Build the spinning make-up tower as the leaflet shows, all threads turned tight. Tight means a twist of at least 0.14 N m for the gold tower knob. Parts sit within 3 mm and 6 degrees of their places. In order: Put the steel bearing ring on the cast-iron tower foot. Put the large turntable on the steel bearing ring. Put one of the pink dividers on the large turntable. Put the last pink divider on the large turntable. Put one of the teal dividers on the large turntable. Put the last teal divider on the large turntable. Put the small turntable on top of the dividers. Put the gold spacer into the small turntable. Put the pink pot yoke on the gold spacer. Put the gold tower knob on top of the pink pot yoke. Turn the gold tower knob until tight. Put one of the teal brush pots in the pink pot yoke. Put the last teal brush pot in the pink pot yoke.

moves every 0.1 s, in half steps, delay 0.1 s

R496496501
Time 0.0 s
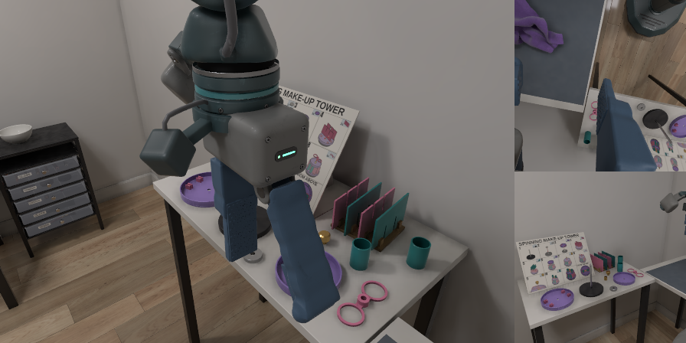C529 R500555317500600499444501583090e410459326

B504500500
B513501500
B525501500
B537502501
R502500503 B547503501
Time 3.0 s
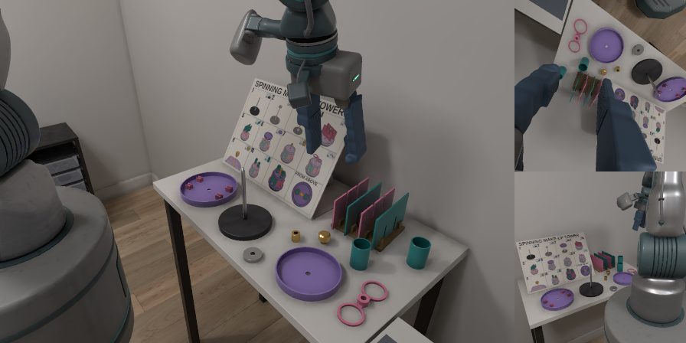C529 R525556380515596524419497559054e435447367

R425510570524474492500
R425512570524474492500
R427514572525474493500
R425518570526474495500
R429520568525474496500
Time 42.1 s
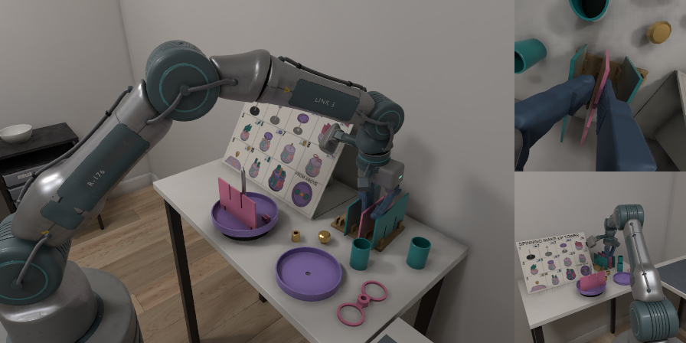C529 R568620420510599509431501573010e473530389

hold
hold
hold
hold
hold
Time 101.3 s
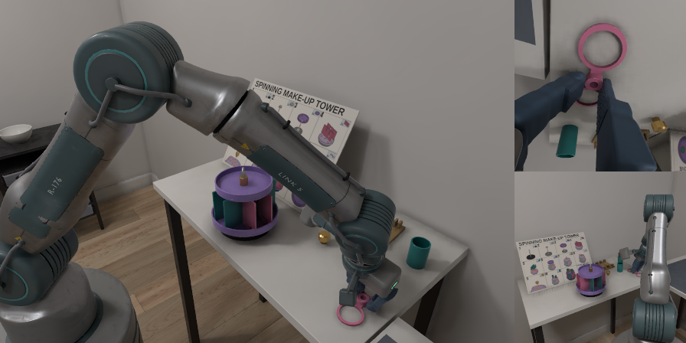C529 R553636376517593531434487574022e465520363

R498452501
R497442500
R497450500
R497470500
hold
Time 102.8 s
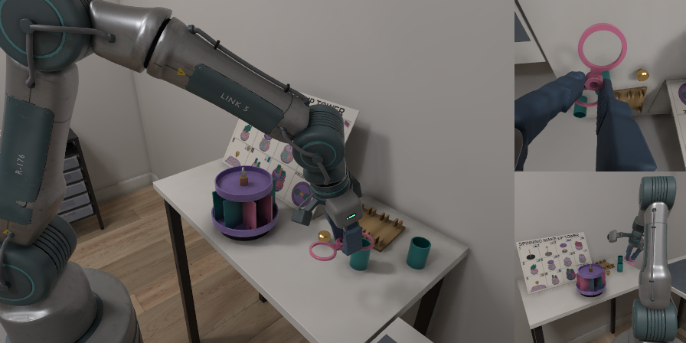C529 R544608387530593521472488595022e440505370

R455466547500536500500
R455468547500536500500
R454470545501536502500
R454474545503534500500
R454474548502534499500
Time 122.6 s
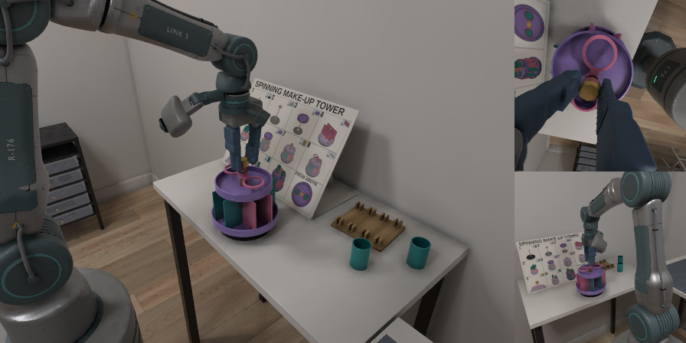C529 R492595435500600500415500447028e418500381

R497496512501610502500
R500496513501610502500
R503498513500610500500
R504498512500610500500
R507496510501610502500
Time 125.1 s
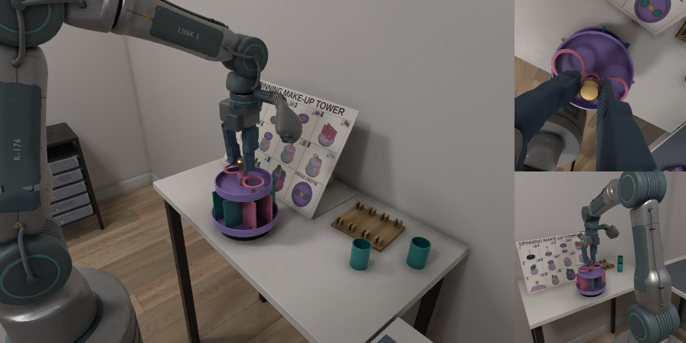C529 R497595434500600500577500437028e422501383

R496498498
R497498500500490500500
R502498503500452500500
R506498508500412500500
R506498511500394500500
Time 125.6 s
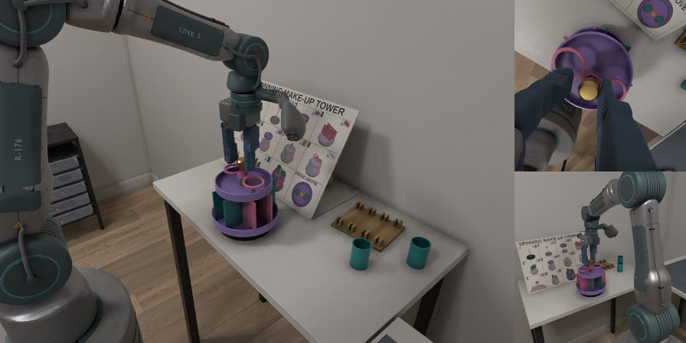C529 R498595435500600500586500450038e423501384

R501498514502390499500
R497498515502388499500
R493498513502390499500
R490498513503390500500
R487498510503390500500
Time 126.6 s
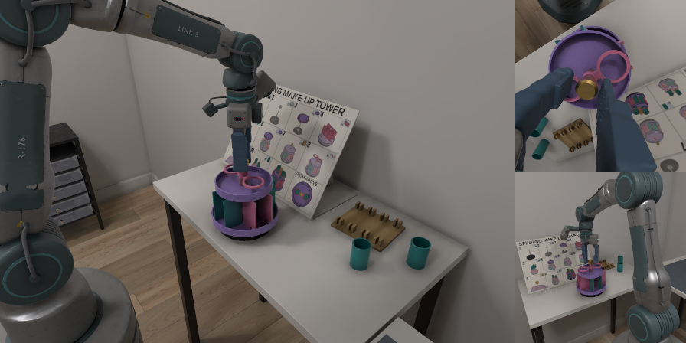C529 R495595441501600500501500600038e423501385

R484496492501390502500
R486498488500390500500
R486498485500390500500
R491498485501390502500
R495498484501390502500
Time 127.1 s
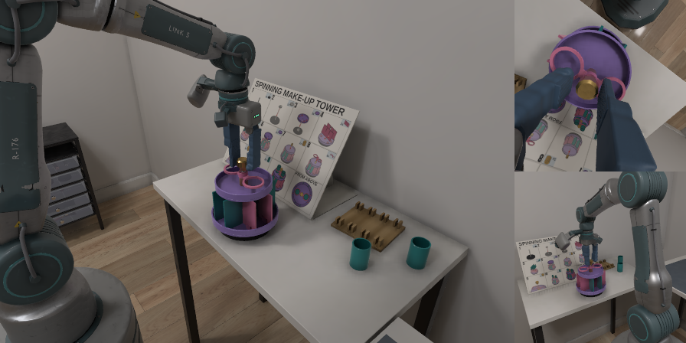C529 R491595439501600500413501550038e419500383

R499498483500390500500
R502498483500390500500
R506498485500392500500
R509498488502398499463
R507498492499436498500
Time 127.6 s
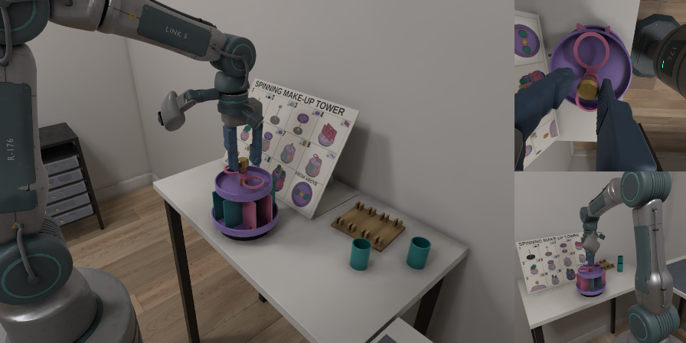C529 R491595435500600500413500450038e418500381

R502498496499478498500
hold
R497498500500510500500
R495498504500548500500
R493498508500588500500
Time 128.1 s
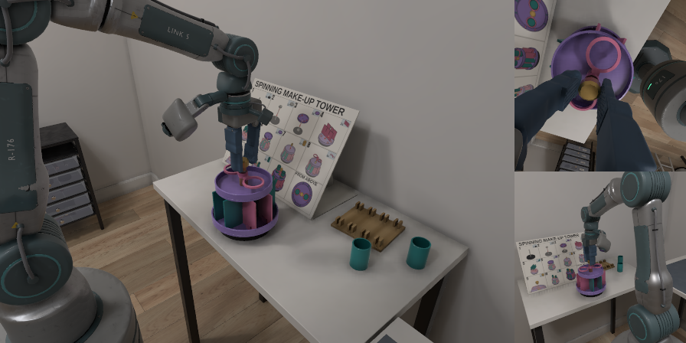C529 R492595434500600500429500429027e419500381

R493498510500606500500
R495498514500610500500
R498498514500610500500
R500498513501610502500
R504498512501610502500
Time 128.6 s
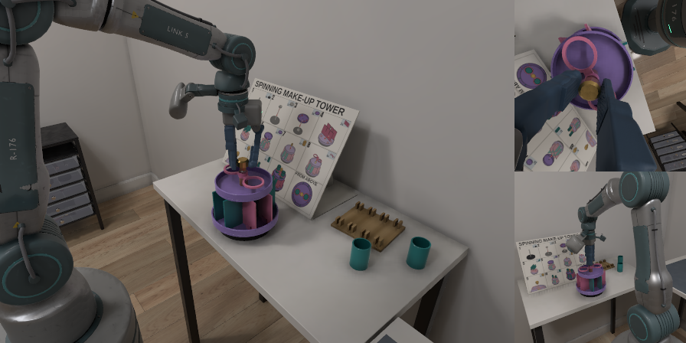C529 R491595437500600499401501517027e419500383

R506498511500610500500
R509498508500610500500
R510498507502610499500
R511498504502610499500
R511498501502610499500
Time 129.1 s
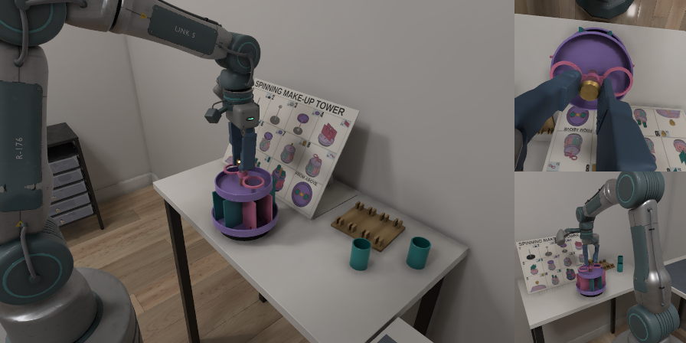C529 R493595440500600499466500594027e422501385

R512498499500610500500
R512498496500610500500
R511498494499610498500
R508498491499610498500
R507498490497610500500
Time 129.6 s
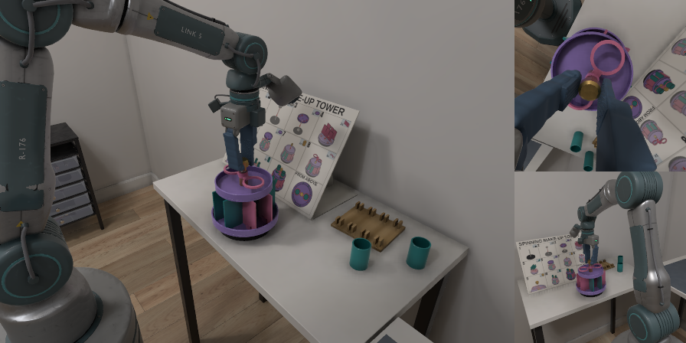C529 R497595439500600500565500576028e424502385

R506498488497610500500
R503498488497610500500
R500498487498610501500
R497498487498610501500
R494498489498604501500
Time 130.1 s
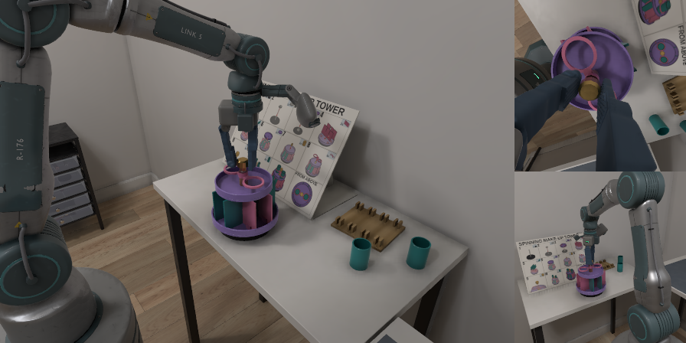C529 R498595436500600501598500482028e423501384

R495498494498564501500
R498498497498522501500
hold
hold
R500498500500498500510
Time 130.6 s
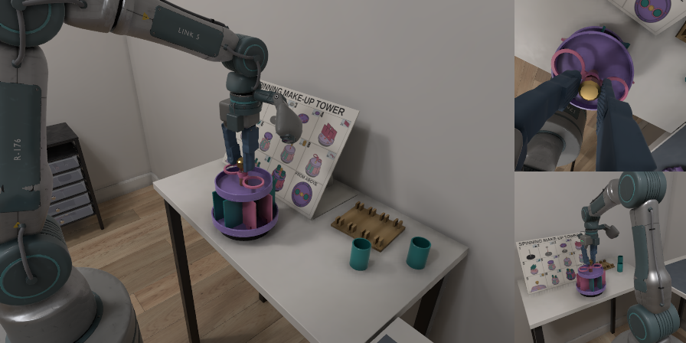C529 R497595434500600500578500437027e422501383

hold
hold
hold
R497496500500492500500
R502496503500454500500
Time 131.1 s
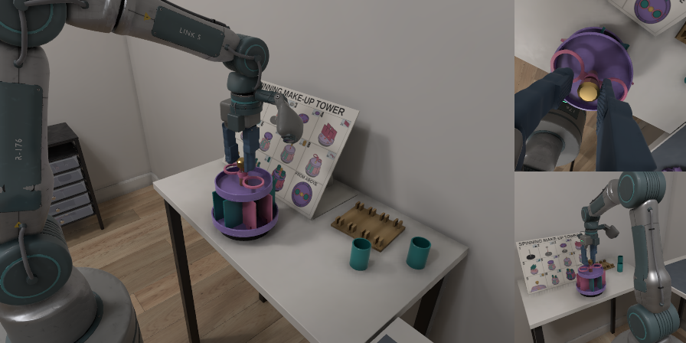C529 R498595435500600500578500438038e423501384

R506498508500412500500
R506498511502392499500
R501498514502390499500
R495498514502390499500
R493498513502390499500
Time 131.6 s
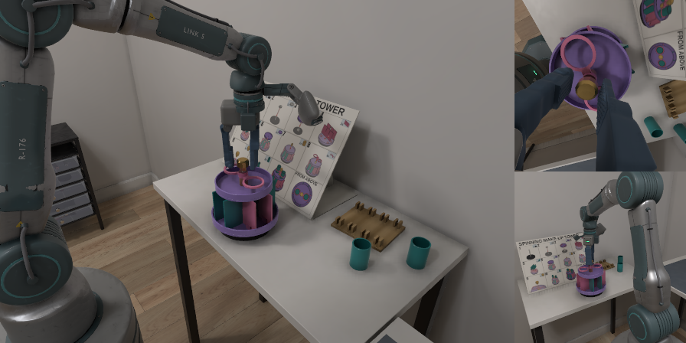C529 R499595437500600500600500509038e424502385

R490496513502390499500
R487498510500390500500
R485498507501390502500
R484498505503390500500
R483498501503390500500
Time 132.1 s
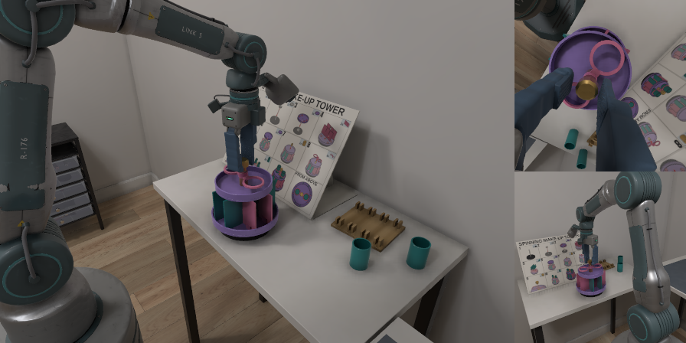C529 R496595441500600499542501591038e424502386

R483498498500390500500
R484498495500390500500
R484498492501390502500
R486496488501390502500
R489496486502390499500
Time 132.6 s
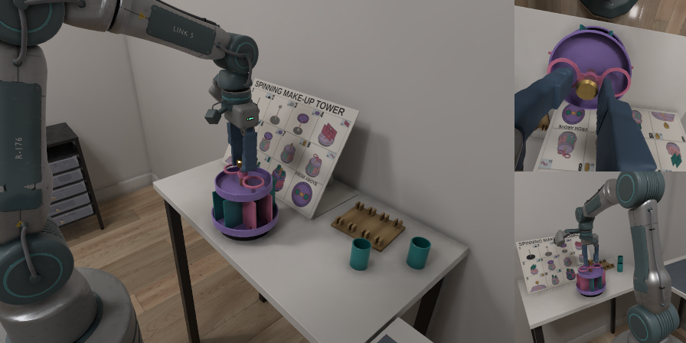C529 R492595440500600500442500581038e421501384

R491498485502390499500
R494498482500390500500
R499498483500390500500
R502498483500390500500
R506498485500390500500
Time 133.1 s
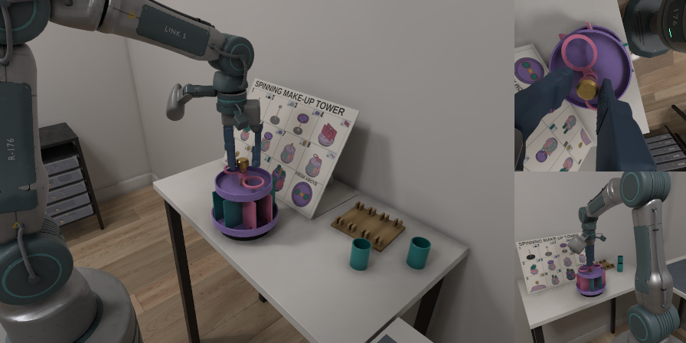C529 R490595436500600501401500489038e418500381

R509498488499398498463
R506498495499438498500
R502498499499478498500
hold
R499498498500510500500
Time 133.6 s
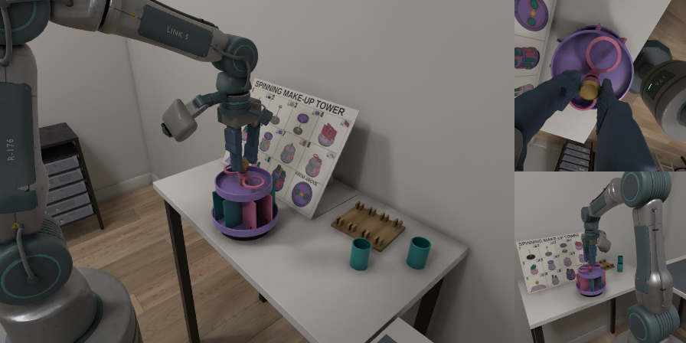C529 R492595434500600500431500427028e419500381

R495498504500548500500
R493498508500588500500
R493498510500608500500
R496498511500610500500
R499498511501610502500
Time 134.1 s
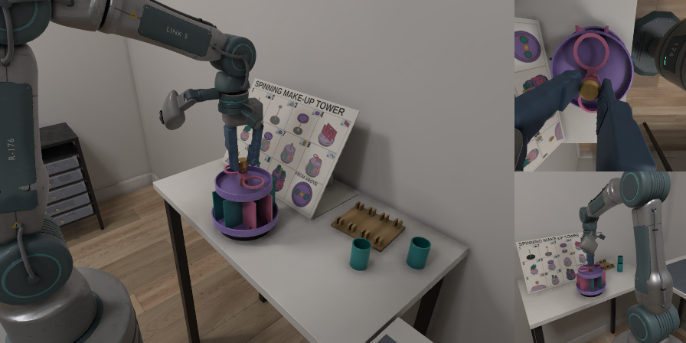C529 R491595436500600500403500475027e419500382

R501498512501610502500
R503498510500610500500
R506498511500610500500
R509498508500610500500
R509498505502610499500
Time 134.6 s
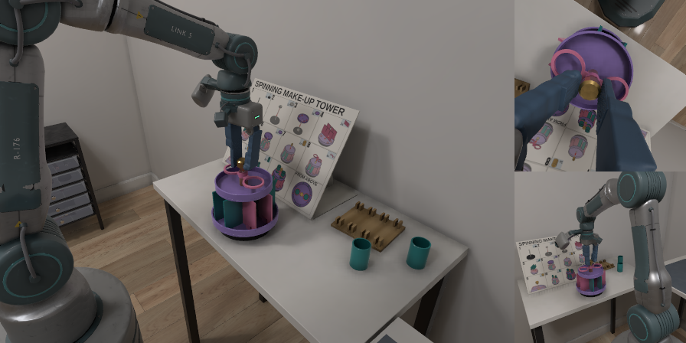C529 R492595439500600499430501572027e421501384

R511498504502610499500
R511498501500610500500
R512498499500610500500
R512498496499610498500
R511498494499610498500
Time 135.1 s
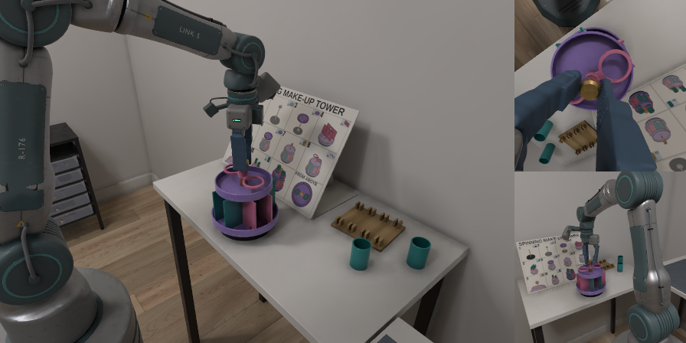C529 R496595440499600500528500596028e423501385

R508498491499610498500
R507498490497610500500
R504498489498610501500
R503498488498610501500
R500498487498612501500
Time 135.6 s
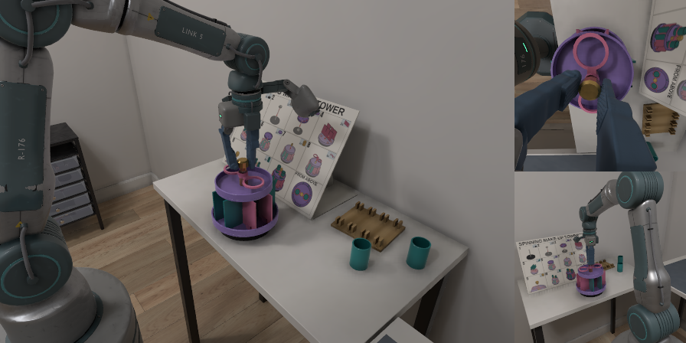C529 R498595437500600501597500524028e424501385

R497498487498612501500
R494498489498602501500
R495498494498562501500
R499498498498522501500
hold
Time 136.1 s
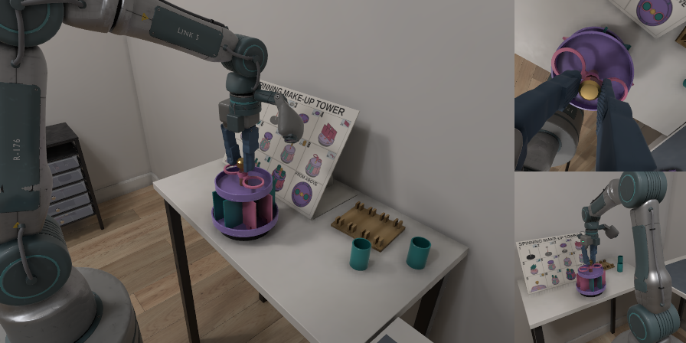C529 R497595434501600500579500438028e422501383

hold
R500498500500500500510
hold
hold
hold
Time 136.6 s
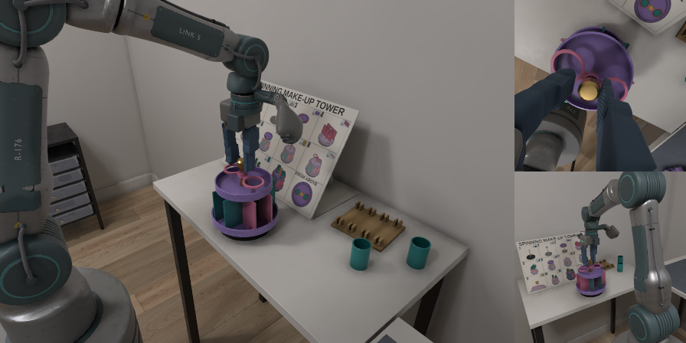C529 R498596435500600500578500437038e423501384

R497496500500492500500
R502496503502452499500
R506498508502410499500
R506498511500392500500
R501498514500390500500
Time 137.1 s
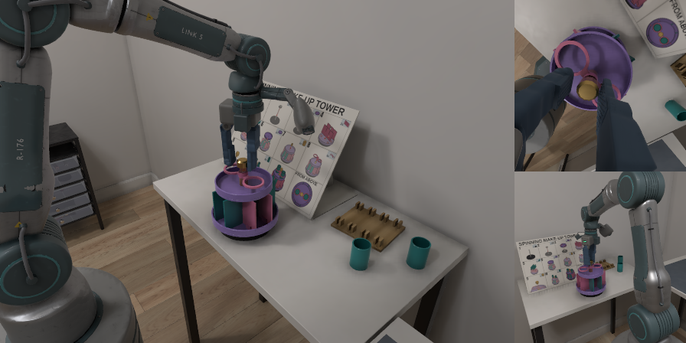C529 R499595436500600500597500478038e424501384

R497498515502390499500
R493498513502390499500
R490498510502390499500
R487498510503390500500
R486496508503392500500
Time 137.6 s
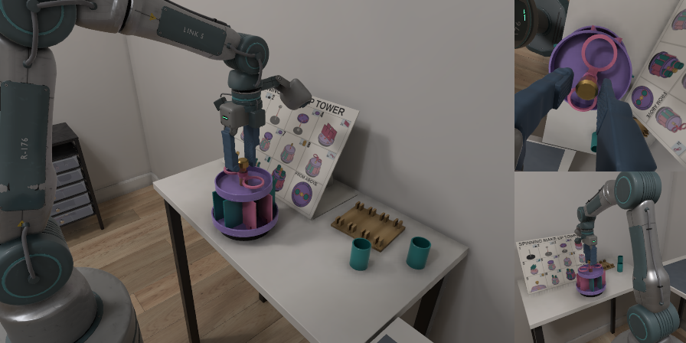C529 R497596440500600499568500574038e424502386

R484496505502392499500
R483498501502390499500
R482498496501390502500
R484498495501390502500
R484498492500390500500
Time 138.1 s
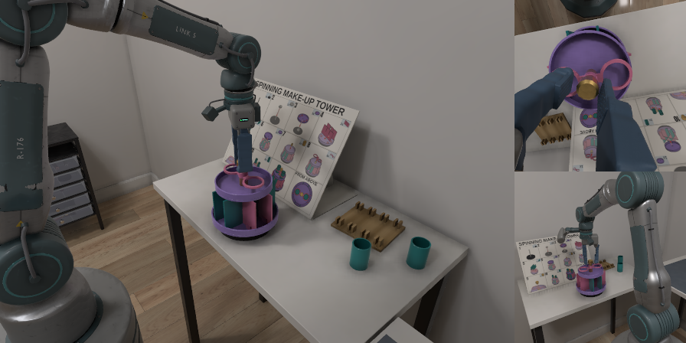C529 R493595441500600500470500596038e422501385

R486498488500390500500
R487498487500390500500
R491498485500390500500
R495498484500390500500
R499498483500390500500
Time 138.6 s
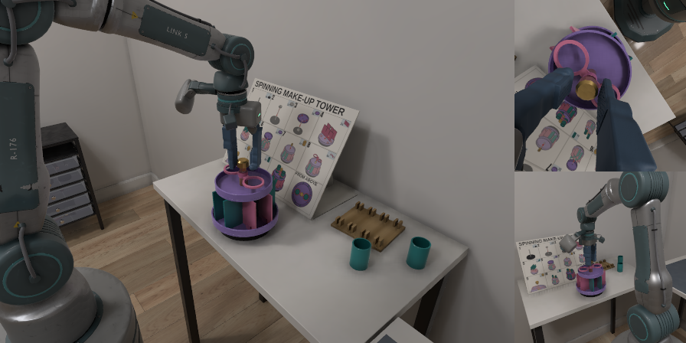C529 R490595438501600500402501521038e419500382

R502498483500392500500
R506498485500392500500
R509498488500398500463
R505498494500436500500
R502498496500478500500
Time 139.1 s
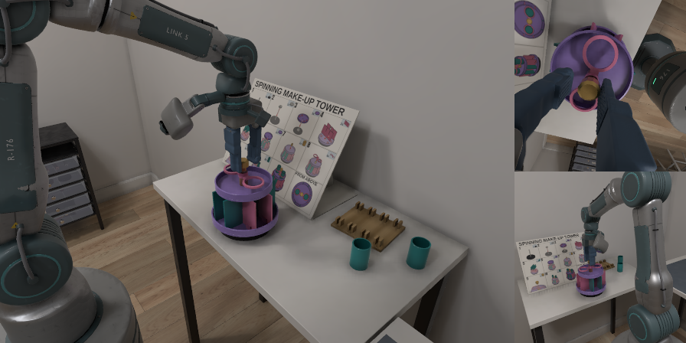C529 R492595434500600501428500431033e419500381

hold
R499498498499508498500
R495498504499548498500
R493498508500590500500
R493498510500606500500
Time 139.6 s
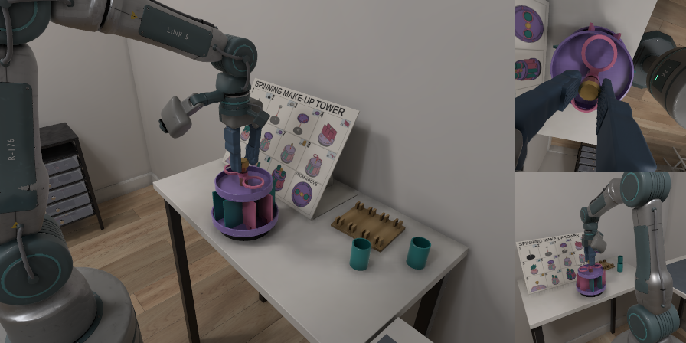C529 R492596435500600500415500448027e419500382

R497498512500610500500
R499498511501610502500
R501498512501610502500
R504498512500610500500
R507498510500610500500
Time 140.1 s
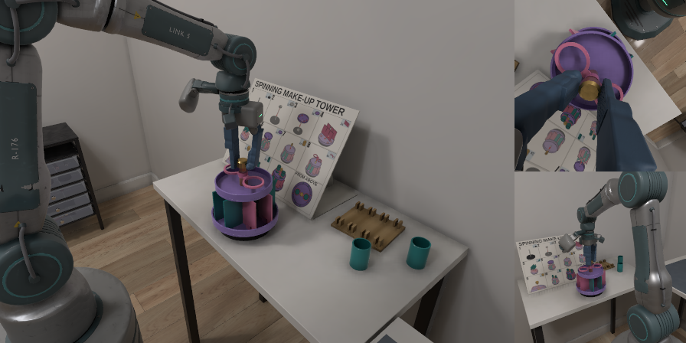C529 R491596438500600499412501547027e420500383

R509498508502610499500
R510498507502610499500
R512498503502610499500
R513498500500610500500
R512498499500608500500
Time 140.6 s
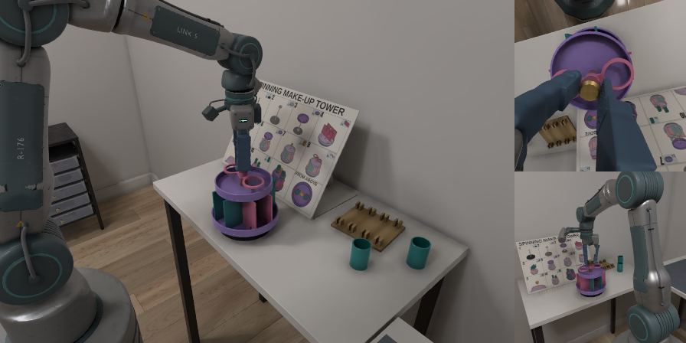C529 R494596440500600500498500600027e422501385

R512498496499608498500
R512498493499610498500
R510498490499610498500
R507498490497610500500
R506498488497610500500
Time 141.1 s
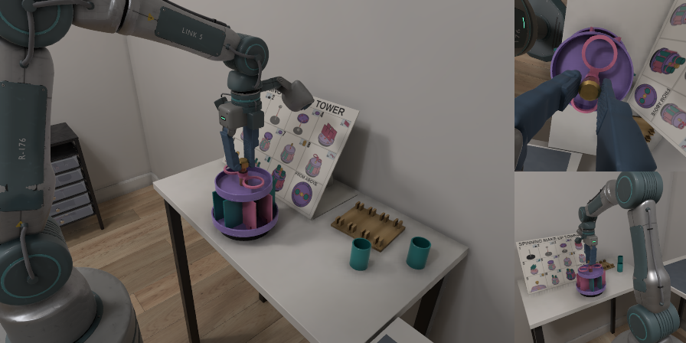C529 R497596439500600501585500552028e424502385

R502498486497610500500
R499498486498610501500
R497498487498610501500
R496496488498602501500
R497496492498562501500
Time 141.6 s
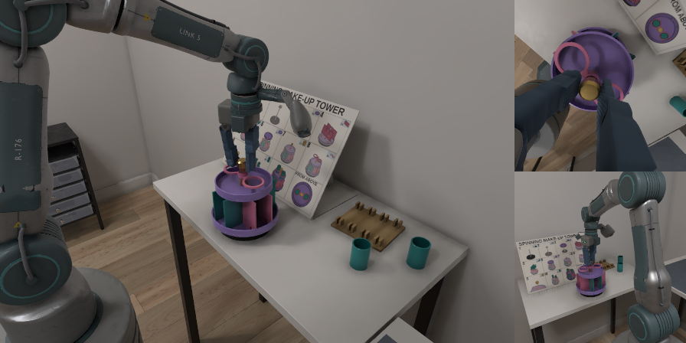C529 R498596435501600501588500453028e423501384

R498496497498522501500
hold
hold
R500496500500498500510
hold
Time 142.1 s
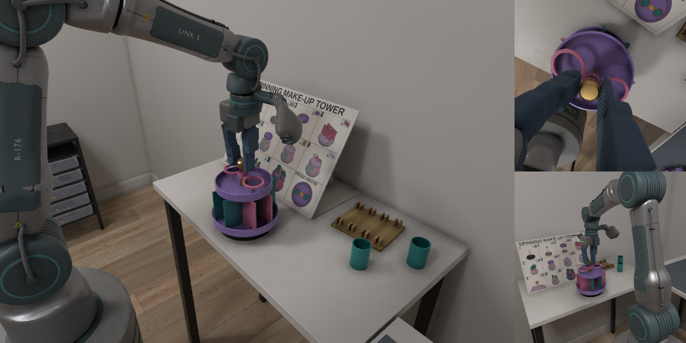C529 R497596434500600500578500437028e423501383

hold
hold
R497498500500492500500
R502498503500456500500
R508498507500414500500
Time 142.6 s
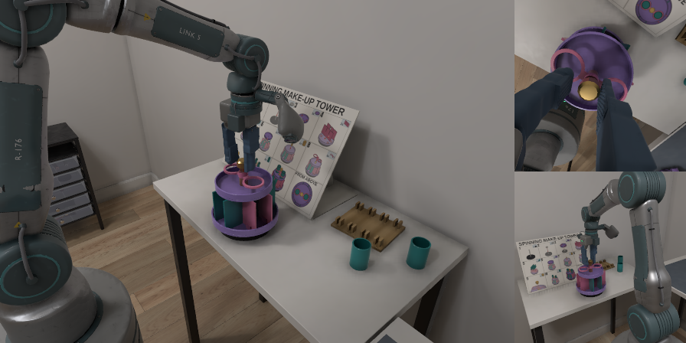C529 R498596435500600500582500443038e423501384

R506498511502396499500
R501498514502392499500
R495498514502392499500
R493498513502394499500
R491498512502394499500
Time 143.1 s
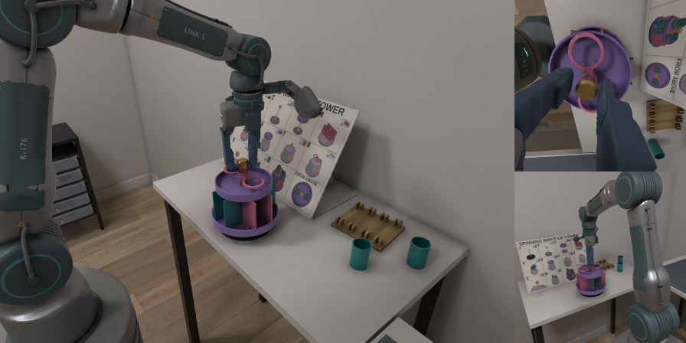C529 R499596438500600500593500537038e425502385

R489498511500394500500
R486498508501394502500
R484498505503394500500
R483496501503394500500
R482496499502392499500
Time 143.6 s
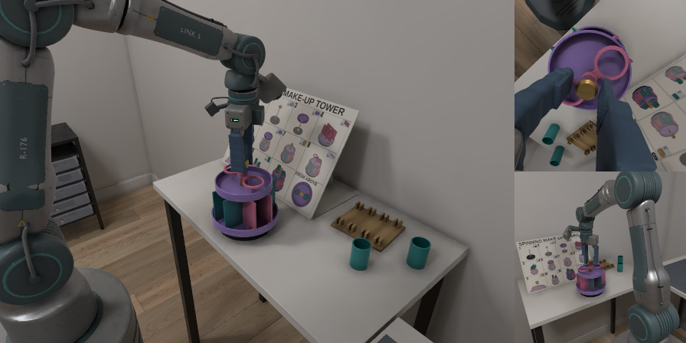C529 R495596441500600500518500598038e424502386

R485498497500392500500
R484498492500394500500
R485498491501394502500
R487498487501394502500
R491498485500394500500
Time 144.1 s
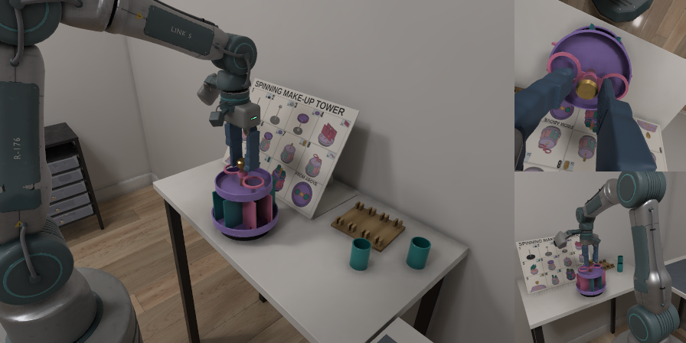C529 R491596440500600500425500567038e420501384

R492498483500394500500
R495498484500394500500
R501498484500392500500
R505498484500392500500
R506498485500394500500
